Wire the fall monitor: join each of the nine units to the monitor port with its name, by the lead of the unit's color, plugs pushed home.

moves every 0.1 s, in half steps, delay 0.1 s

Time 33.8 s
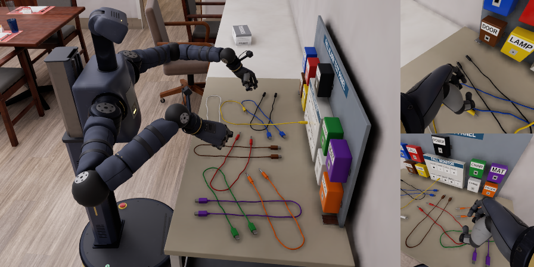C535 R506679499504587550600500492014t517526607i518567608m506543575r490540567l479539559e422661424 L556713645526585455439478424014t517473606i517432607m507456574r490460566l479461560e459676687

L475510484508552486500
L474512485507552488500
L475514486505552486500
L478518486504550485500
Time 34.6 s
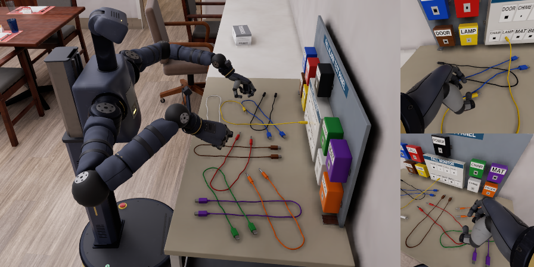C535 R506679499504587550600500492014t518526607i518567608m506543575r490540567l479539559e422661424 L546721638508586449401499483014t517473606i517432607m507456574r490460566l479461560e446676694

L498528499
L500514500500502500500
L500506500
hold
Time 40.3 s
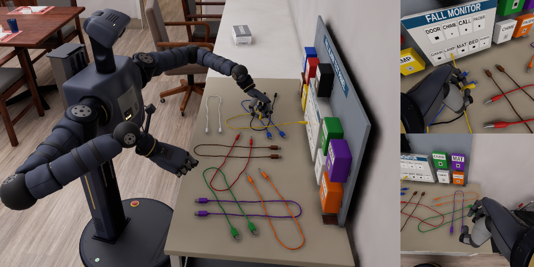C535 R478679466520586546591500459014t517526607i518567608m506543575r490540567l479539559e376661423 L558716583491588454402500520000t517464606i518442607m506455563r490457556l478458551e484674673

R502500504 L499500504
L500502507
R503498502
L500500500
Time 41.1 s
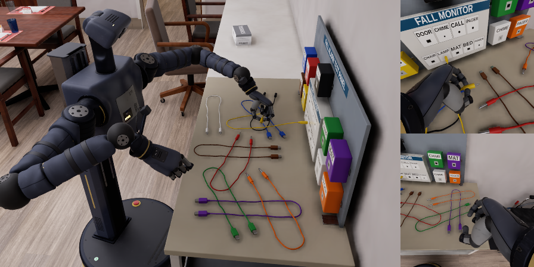C535 R476679464521587545590500457014t518526607i518567608m506543575r490540567l479539559e371661424 L558716579490588454403500523000t517464606i518442607m506455563r490457556l478458551e488674670

hold
L512488521500480500500
L523478542500460503500
L533480560500450503500
L540488567500444503500
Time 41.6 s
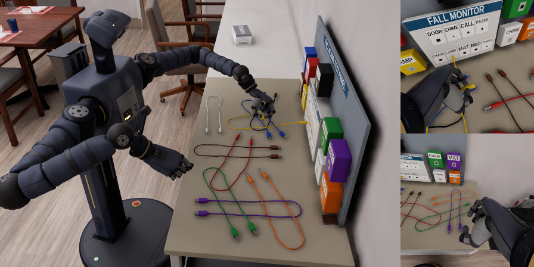C535 R476679464521587545590500457014t518526607i518567608m506543575r490540567l479539559e371661424 L561714584496588453400499508000t517464606i518442607m506455563r490457556l478458551e486673671

L542494571499442504500
L540498570499440504500
L540500570500440503500
L541500568499442502500
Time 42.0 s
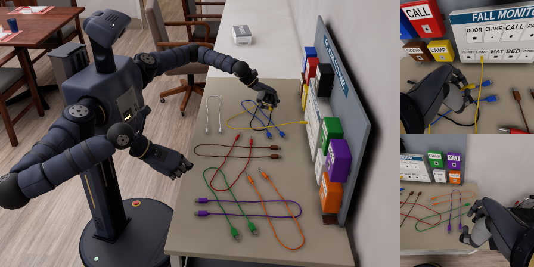C535 R476679465521587545590500457014t518526607i518567608m506543575r490540567l479539559e371661424 L570712599513588455406496466000t517464606i518442607m506455563r490457556l478458551e485672672

L541500568498442503500
L543502569498440503500
L544502568499440502500e526504475
L543502567499442502500
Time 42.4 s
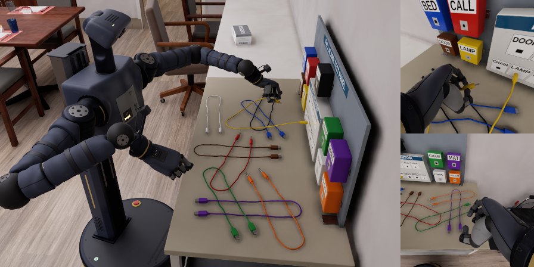C535 R476679465521587545590500457014t518526607i518567608m506543575r490540567l479539559e371661424 L580712615530588463430494429000t517464606i518442607m506455563r490457556l478458551e488674670

L543504567498442503500
L542512561498442503500
L543528542499444502500
L543542519498452499500
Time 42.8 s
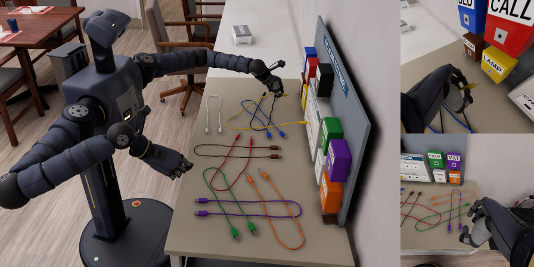C535 R476679465521587545590500457014t518526607i518567608m506543575r490540567l479539559e371661424 L590713630541588477467491406000t517464606i518442607m506455563r490457556l478458551e495675663

L540542503500470500500
L535534496500486500500
L524520498
L513512500500498500500
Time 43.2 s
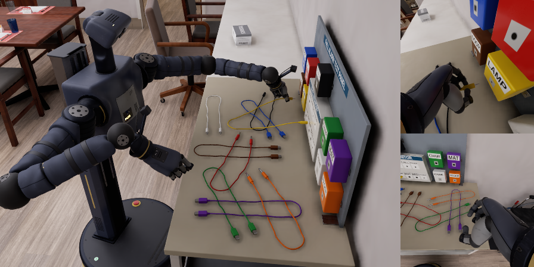C535 R476679464521587545590500457014t518526607i518567608m506543575r490540567l479539559e371661424 L599722632546588487491490401000t517464606i518442607m506455563r490457556l478458551e502680650

L506504499
hold
L501500498
hold
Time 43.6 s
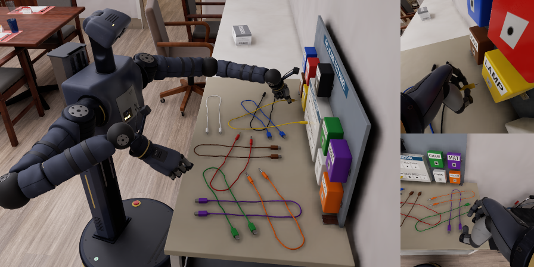C535 R476679465521587545590500457014t518526607i518567608m506543575r490540567l479539559e371661424 L600723632546588487492490401000t517464606i518442607m506455563r490457556l478458551e504681648

hold
L508500496
L518498493
L520498493502500501500
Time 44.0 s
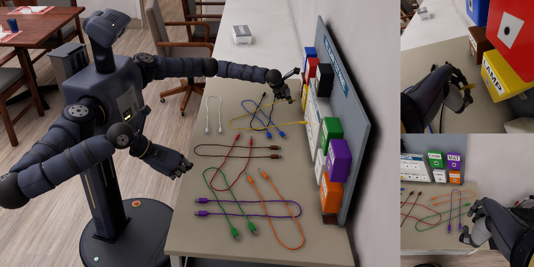C535 R476679465521587545590500457014t518526607i518567608m506543575r490540567l479539559e371661424 L602723632546588487492490401000t517464606i518442607m506455563r490457556l478458551e504681647

L519500492
L516500495
L511500498
L507500500
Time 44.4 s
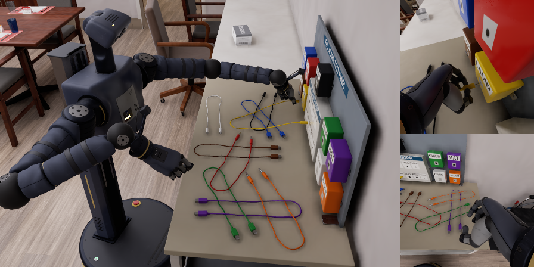C535 R476679464521587545590500457014t518526607i518567608m506543575r490540567l479539559e371661424 L606723630545588488492491401000t517464606i518442607m506455563r490457556l478458551e507680642

L507498498
L507498498
L506500499
L506500499
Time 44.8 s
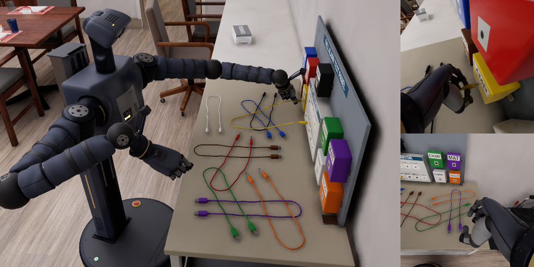C535 R476679465521587545590500457014t518526607i518567608m506543575r490540567l479539559e371661424 L607723630545588488492491401000t517464606i518442608m506455563r490457556l478458551e508680640

L506498499
hold
L504500498
hold
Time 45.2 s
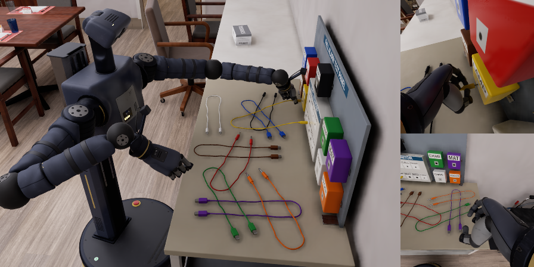C535 R476679465521587545590500457014t517526607i518567608m506543575r490540567l479539559e371661424 L608723630545588488492491401000t517464606i518442608m506455563r490457556l478458551e508680639

hold
L510500497t503485491i503515491r500500501
L515500496t505475483i506523483m500500501r500501501
L516500495t507469474i508529474
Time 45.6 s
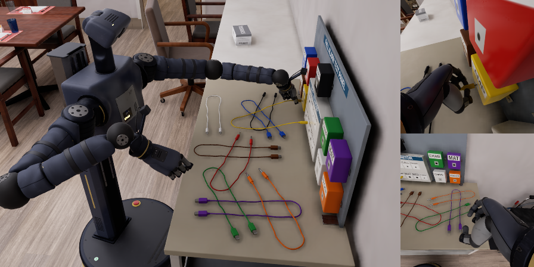C535 R476679465521587545590500457014t518526607i518567608m506543575r490540567l479539559e371661424 L609723630545588488492491401000t517464606i519442608m506455563r490457556l478458551e508680638

L515500496
L518500496r500499499
L520500497i508530473m500500499
L518500499t508471475i508531473
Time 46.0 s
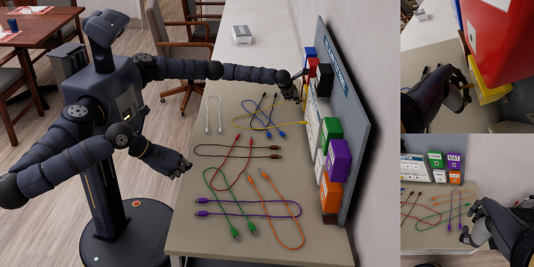C535 R476679465522586545590500457014t518526607i518567608m506543575r490540567l479539559e371661424 L610723630545588488492491401000t515462605i518441608m506455564r490457556l478458551e510680635

L517498500
hold
L517500500
hold
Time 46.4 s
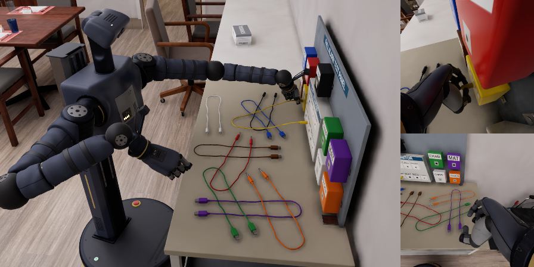C535 R475679464522586545590500457014t518526607i518567608m506543575r490540567l479539559e371661424 L611723629545588488493491401000t514461604i518440607m506455563r490457556l478458551e510679633

hold
L507500500
L500500500500500500500t507477483i506526482e496494512
L500500500t502491495i502510495
Lt499501500i500499500
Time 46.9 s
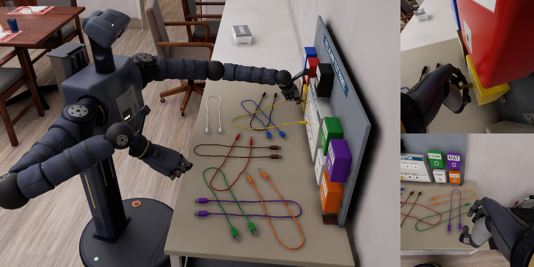C535 R476679465521587545590500457014t518526607i518567608m506543575r490540567l479539559e371661424 L611723629546588488493491401000t515461605i518440608m506455563r490457556l478458551e510679635

Lt500502500i500498500
L501500498t500503500i500497500
Lt500504500i500497500
Lt501507501i499496500m500501505r500502503l501502502
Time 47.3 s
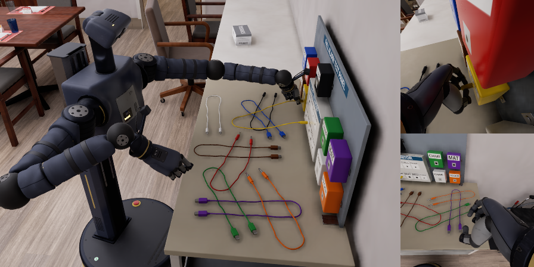C535 R476679464521587545590500457014t518526607i518567608m506543575r490540567l479539559e371661424 L611723629546588488493491401002t514463605i518437608m506455563r490457556l478458551e510678635

Lt502506501m500501506r500501503l500501503
L496496502t503504501i499500500m500500506r500502506l501502505
L478478506i500501500m500500506r500501504l500501504
L458456509500502500500m500500505l500500502
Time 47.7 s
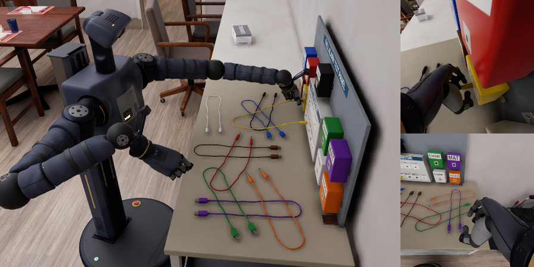C535 R476679464521587545590500457014t518526607i518567608m506543575r490540567l479539559e371661424 L611723629545588488492491401010t516470606i517434608m506456568r490458560l478460554e510678635

L443446503501516498500i500501500m500500504r500500502l500500502
L437448488501530498500t500505501i499496500r500500502
L432460461502544497500t499512502i498488500m500500501r500500502
L429476435502554497500t498518508i498480510r500500502l501500502e455486571
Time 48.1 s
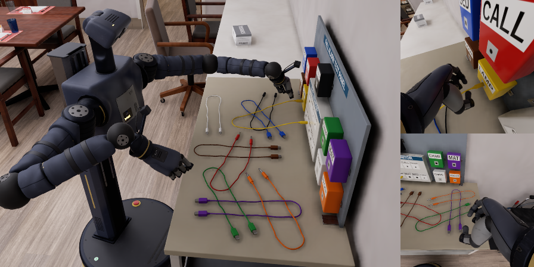C535 R476679465521587545590500457014t518526607i518567608m506543575r490540567l479539559e371661424 L600713629545588484482492402011t517472606i517434608m506456574r490459563l478460558e503677651

L432490417502560497500t497516510i498485510
L438500409502560497500t498510508
L443506405501560496500r500501501
L447508403501560496500
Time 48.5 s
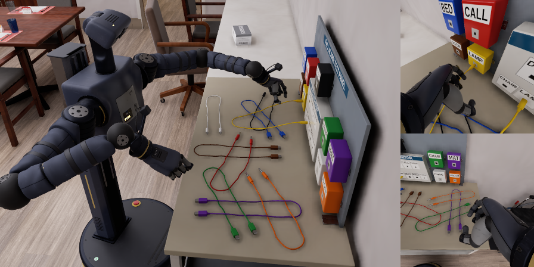C535 R476679465521587545590500457014t518526607i518567608m506543575r490540567l479539559e371661424 L585710612538587469443496418040t514491616i515415618m506456574r490459565l479461559e495675663

L455510399501560496500t501500500
L470518403499560494500e502502497
L506536425498556496500
L539550454498548496500t500498497i500504494
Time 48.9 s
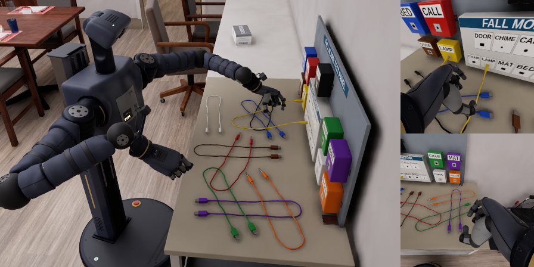C535 R476679465521587545590500457014t518526607i518567608m506543575r490540567l479539559e371661424 L575712590524586456413499451041t515492617i515415618m506456574r490460566l479461560e493676664

L536558479497532498500t502488489i502511489
L516552495498516499500i502511491
L504536501500506500500t501491493i501509496
L502518501t500495498i500506499
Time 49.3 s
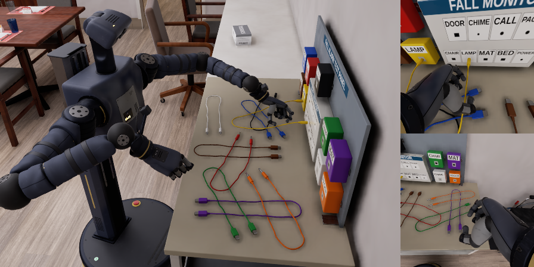C535 R476679465521587545590500457014t518526607i518567608m506543575r490540567l479539559e371662424 L580724584513586450403500474026t517482609i516425608m506456574r490460566l479461560e495680661

L502508501498502499500t500497500i501505500
hold
L502500501t500499500
Lt501497500
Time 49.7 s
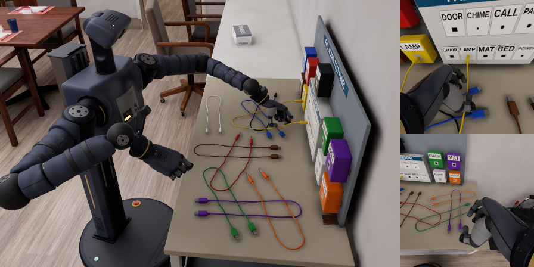C535 R476679465521587545590500457014t518526607i518567608m506543575r490540567l479539559e371662424 L581726584513585449403500476018t517477607i517432608m506456574r490460566l479461560e495681661

Lt500500499i500502499
Lt500495498i501508497m500500498r500499498l500500498
L500502500t500499499i500502499m499500500r499500500l500501500
L503516492502498501500t500494499i500504499m500500498r500500498l500500499
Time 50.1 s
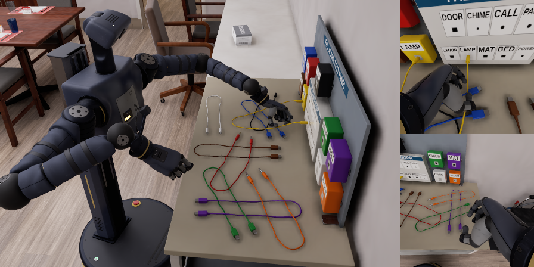C535 R476679464521587545590500457014t518526607i518567608m506543575r490540567l479539559e371662424 L581726584513585449403500476014t517475606i518435607m506456574r490460566l479460559e495681661

L504532485502496501500t500501501i499495502m500500501r500500501l500500501
L504536485502496501500
L503534492m500500502
L501526498501498498500i500499500
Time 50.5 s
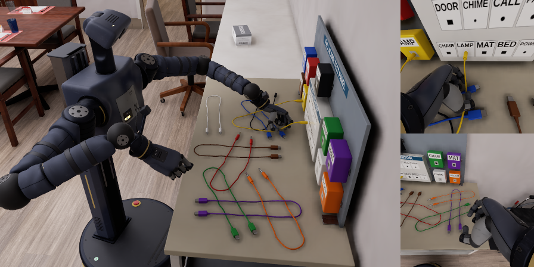C535 R476679464521587545590500457014t518526607i518567608m506543575r490540567l479539559e371662424 L581731581513586450403500474013t517473606i517434608m506456573r490460566l479461559e496684658

L498518499
L499510502
hold
hold
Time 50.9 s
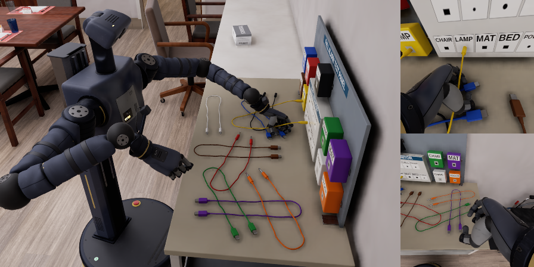C535 R476679465521587545590500457014t518526607i518567608m506543575r490540567l479539559e371662424 L582736581514586451404500473014t517474606i517432608m506456574r490460566l479461560e496686657

Lt500496500i500504500
Lt500495500i500505500
Li500505500
Li500505500
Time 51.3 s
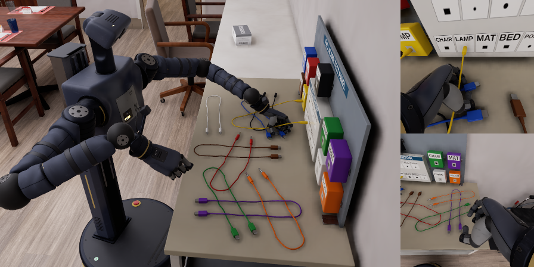C535 R476679465521587545590500457014t518526607i518567608m506543575r490540567l479539559e371662424 L582736581514586451404500473010t517471606i517435608m506456574r490460566l479461560e496685657

Li501505500
Lt500498500i501505500
Lt501495498i501507497m500500499
Lt503480489i504519487m500500497r500500498l500500498
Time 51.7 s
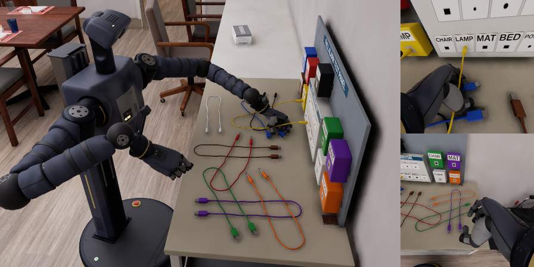C535 R476679465521587545590500457014t518526607i518567608m506543575r490540567l479539559e371662424 L582736581514586451404500473006t517469607i518440609m506456574r490460566l479461560e496685657

Lt505469479i507528476r500500497l501500497
Lt505466474i508530472m500500497r500500497
Li508531472m500500497r500500497l501499497
L500494500m500500497r500500497
